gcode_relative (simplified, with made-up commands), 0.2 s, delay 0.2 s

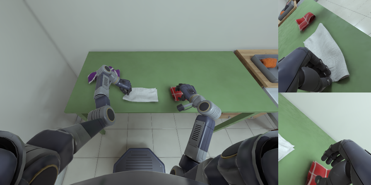R 470 -246 928, 37 6 -93, 92 15 37, 36, tips 15 21 124, 21 73 125, 4 72 125, -12 73 122, -27 75 109. L 549 91 817, 0 -5 -100, 6 100 -5, 0, tips 14 -35 126, 21 -53 126, 4 -48 126, -12 -47 122, -28 -49 109. Base. Head 0 56. Camera 103 0 1491, 56 0 -83, 0 -100 0

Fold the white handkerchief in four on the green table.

T1 G91 G1 X0.0 Y0.0 Z0.0 A0.0 B0.0 C0.0 S36.5
T2 G91 G1 X0.0 Y0.0 Z0.0 A0.0 B0.0 C0.0 S0.0
T2 M100 (thumb) 3.0 -23.4 -12.1
T2 M100 (index) -0.8 11.5 -6.0
T2 M100 (middle) 0.9 6.3 -3.9
